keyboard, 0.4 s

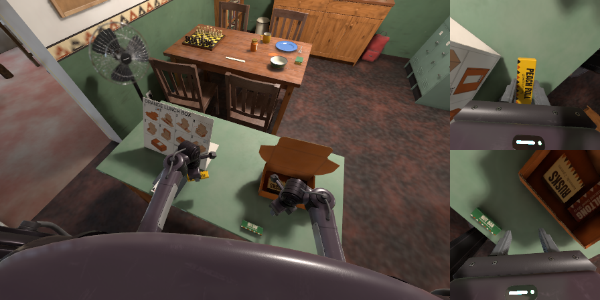R 231 743 202, 1 100 0, 85 -1 52, 58. L -133 728 351, 0 100 1, 19 1 -98, 33. Base. Camera 850, 0 83 56, 100 0 0

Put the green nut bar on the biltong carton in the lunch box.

R> a80 f27 s45 k1 q27 L> x9
